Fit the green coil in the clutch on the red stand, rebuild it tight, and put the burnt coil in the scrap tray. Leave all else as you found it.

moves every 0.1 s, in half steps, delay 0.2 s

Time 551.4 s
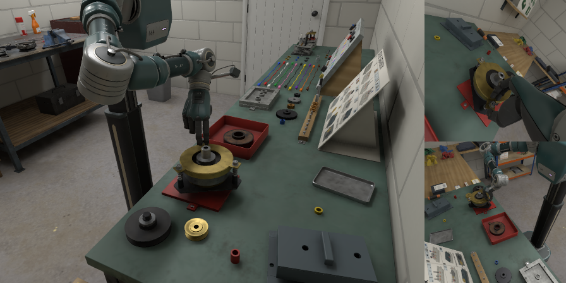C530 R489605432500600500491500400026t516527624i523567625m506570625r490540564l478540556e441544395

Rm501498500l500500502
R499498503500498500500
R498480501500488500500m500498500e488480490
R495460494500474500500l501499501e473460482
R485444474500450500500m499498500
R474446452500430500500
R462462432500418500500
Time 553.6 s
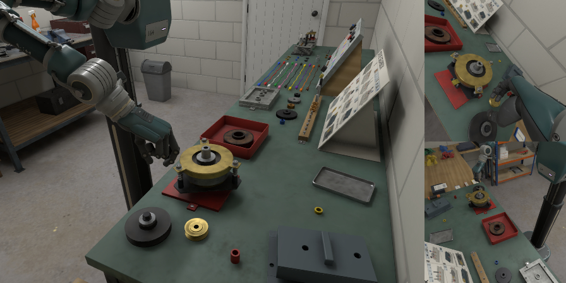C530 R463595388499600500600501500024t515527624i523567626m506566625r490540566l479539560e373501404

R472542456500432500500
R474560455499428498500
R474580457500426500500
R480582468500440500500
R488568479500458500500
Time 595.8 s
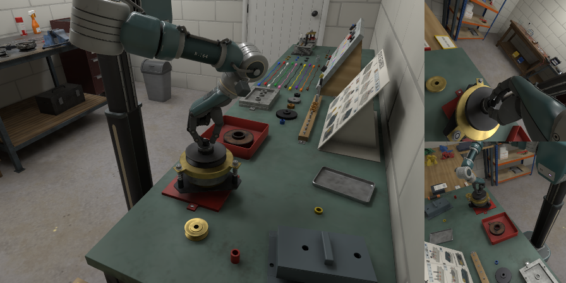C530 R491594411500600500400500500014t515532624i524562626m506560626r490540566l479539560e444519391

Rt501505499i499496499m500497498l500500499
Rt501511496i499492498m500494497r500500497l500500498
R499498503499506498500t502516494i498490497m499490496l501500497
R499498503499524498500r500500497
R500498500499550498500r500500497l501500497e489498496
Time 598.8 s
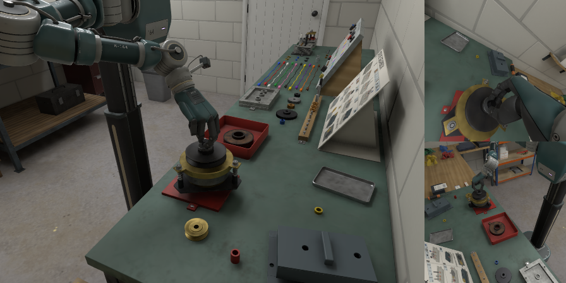C530 R490594410500600500560501420010t514534624i524559625m507559625r490543556l478542551e404521389

R503498505498628501500t505513496i498495498m499492496e615522508
R503498505498604501500t502506499i499498500m500497499
R503496505500576500500t500499500i500501500m500501500
R502496504500542500500
Rt501498500i500502500m500501500
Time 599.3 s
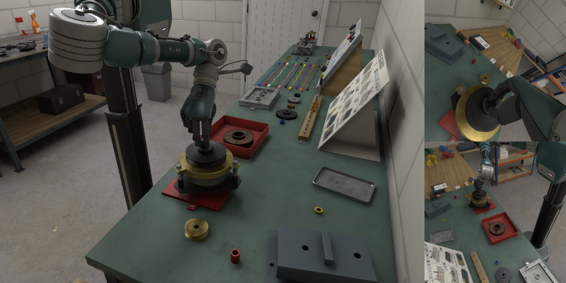C530 R491594411500600500465500406011t513533624i524559625m506560626r490543556l478542551e434526389

Rt501498500i500502500m500502500
R499498503500496500500t501495500i500504500m500505500
R499500503500482500500t501496500i500505500m500506499r500499502l500499501
R499500503500464500500t501497500r500498506l501498505
R497500504500430500500m500502500r500498504l501498504
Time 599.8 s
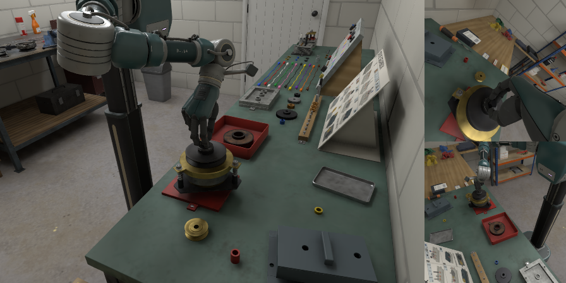C530 R491594411500600500455500411020t513529624i524563625m506564626r490543556l478542551e437527390

R497498504500398500500t501500500r500499507l501499506e421478490
R495498503500378500500r500499505
R497498504500372500500m500499500r500499505l500499504
R497498504499372498500r500500502l500500502
R497498504499374498500
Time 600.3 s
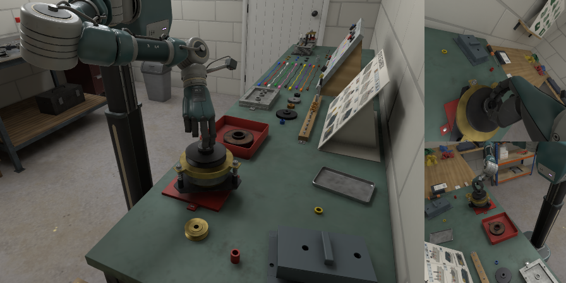C530 R491594411499600500528501404025t515527624i524566625m506567625r490540564l479540558e422524388

R496498502499388498500
R499498503501404497500
R501498502502416499500
R501498502502422499500
R500498500501426497500
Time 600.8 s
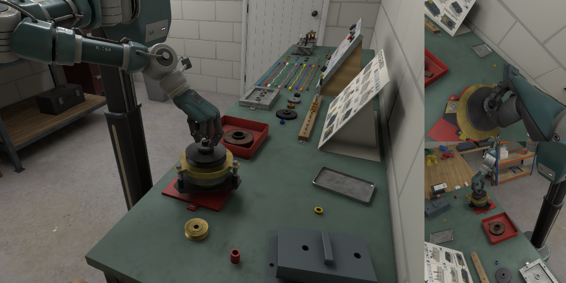C530 R490594411499600500595501468024t515527624i524566625m506567625r490541566l478539559e394520392

R500498500501430497500
R500500500499430498500
R499500503500428500500
R500500504500426500500
R500498504502424499500
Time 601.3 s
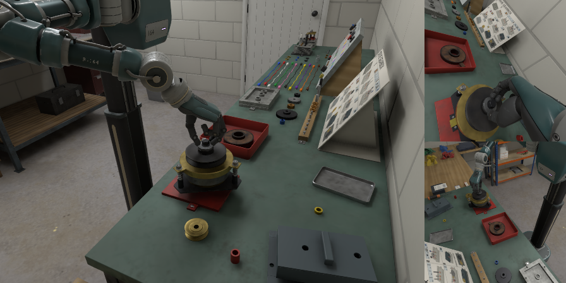C530 R490595410499600500595501530024t515527624i524566625m506567625r490541566l478539559e391520393

R500498504500416500500
R500498504500398500500e577496480
R500498504500382500500
R502498504500374500500e611494486
R500500504500372500500
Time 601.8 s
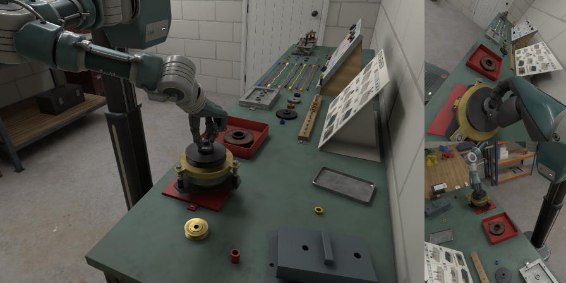C530 R490595410499600500549501587024t515527624i524566625m506567625r490541566l478539559e403521390

R499498503500370500500
R499498503500370500500e606502508
R497500504498370501500
R499500503498372501500t500503500i500496500m500495500e588490515
R497502504498372501500
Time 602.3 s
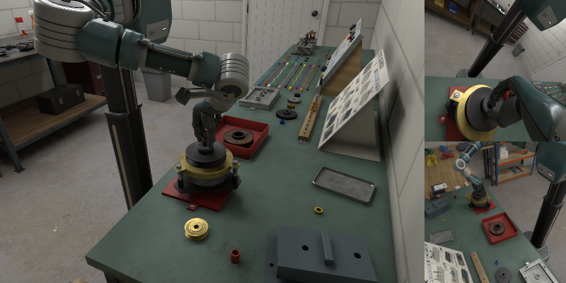C530 R491594411500600501444500583024t515527624i524566625m506567625r490541566l478539559e430520388

R498498501498382501500t500503500i500496500m500495500
R499498503497408499500t500503500i500496500m500495500
R499500503497440499500i500496500m500495500e521490506
R499500503497472499500t500503500i500496500m500499499
R500500500498490501500t500499500i499499500m500498499
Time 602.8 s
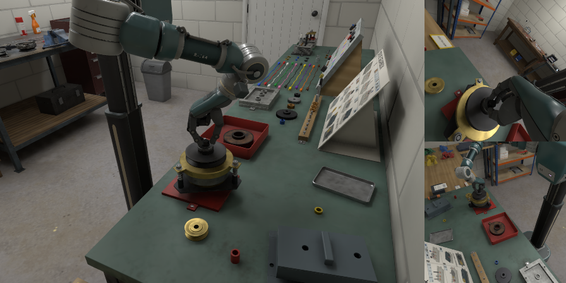C530 R491594411500600501400500504015t515531624i524561625m506561626r490541566l478539559e444519391

Rt501506499i499497499m500495498r500500499l501500499
Rt501511497i499495498m500493497r500500497l501500497
R499500503499502498500t502514495i499493497m499491496
R499500503499518498500t502515495i499493497m499490496r500500497
R499500503500538500500r500500497l501500498
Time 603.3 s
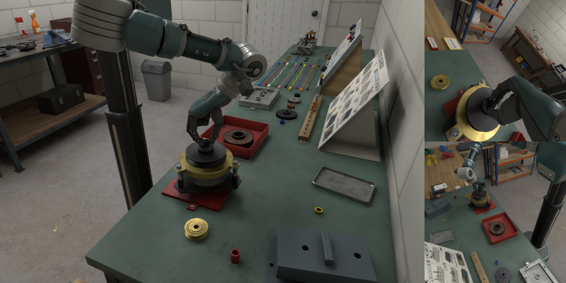C530 R491594411499600500400499496012t515532624i524559625m507560626r490540564l479539558e446518392

R499498503500572500500t501510497i499496499m500492497l501500498
R499498503499604498500t501509497r500500497l500500498
R499500503499624498500t502511497l500500498e446508486
R499500503500628500500t502512496i499494498m500490496r500501497l500500498
R499498503500628500500t502514495m499490495l500501498
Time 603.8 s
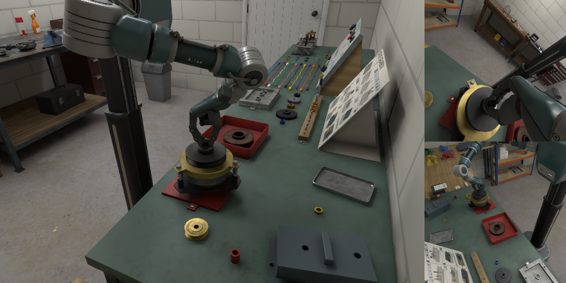C530 R491594411499600500413500550012t515533624i524559625m506560626r490540560l479540554e441520391

R499498503500628500500r500501498l500501498e399502489
R496498502499628498500i498494498r500501498
R497498504499628498500t502514496l500501499
R497498504499626498500
R499498503500624500500r500501499
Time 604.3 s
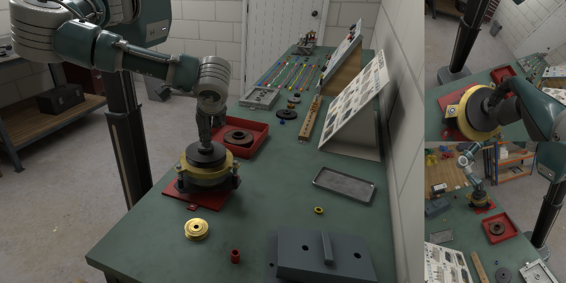C530 R491595410499600500505500600011t515533623i523559625m505560626r490542557l478541552e420520388

R499498503500610500500
R500498504500592500500
R500500504498580501500t501513496r499501500
R500500504498574501500t500509498i500496499m501492497
R498498505500570500500t500510497i500495498
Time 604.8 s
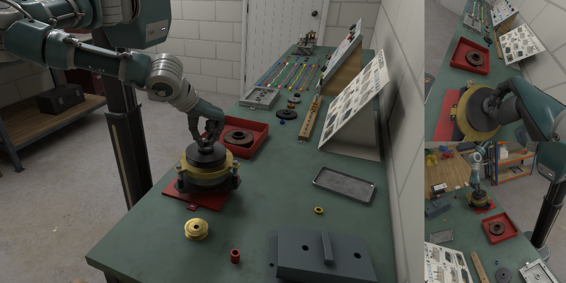C530 R491595410499600500584501554011t515533624i523559625m505560626r490542556l478541551e396520391

R498498505500568500500
R498500505500568500500t502511497i499497499m499492496
R498500505500572500500t503512496i499497499m499490495
R497500504500576500500t504514496i499496499
R499500503498578501500t504515495i499495498m499489494
